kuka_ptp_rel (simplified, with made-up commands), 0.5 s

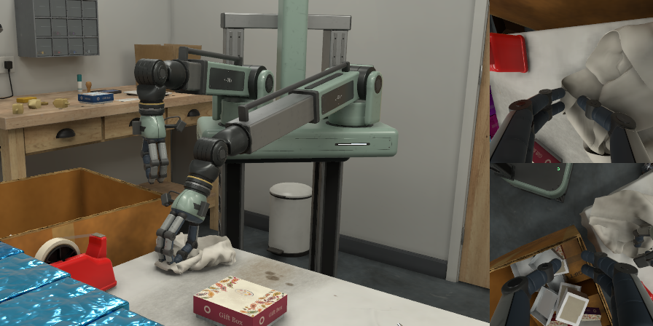R joints 35 97 43 0 -97 -56, 424 -438 904, 0 0 -100, 94 34 0, 29, tips 0 -24 146, 12 22 147, -12 22 147. L joints -44 81 275 0 -50 0, 634 -396 775, 37 -36 -86, -61 60 -51, 18, tips 0 18 145, 12 -17 146, -12 -17 146. Torso joints 583. Camera 1799 -410 1259, -96 14 -23, 14 99 2

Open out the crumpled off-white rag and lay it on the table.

R: GRIP(29.4)
L: GRIP(4.2)
L: SET_thumb({thumb_x 0.0, thumb_y -7.7, thumb_z -0.4})
L: SET_index({index_x 0.0, index_y 6.0, index_z 0.1})
L: SET_middle({middle_x 0.0, middle_y 6.0, middle_z 0.1})
